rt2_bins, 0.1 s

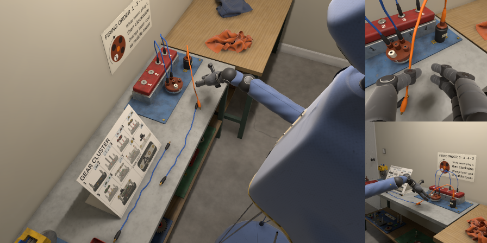R 808 -327 883, 70 -5 -71, -17 -98 -9, 21, tips 0 -22 177, 15 21 178, -15 21 178. Base. Camera 2 592 2148, 43 -41 -80, -69 -72 -1

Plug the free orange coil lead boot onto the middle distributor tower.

0 120 138 126 130 142 117 220 128 128 128 128 128 128 128 128 128 128 128 128
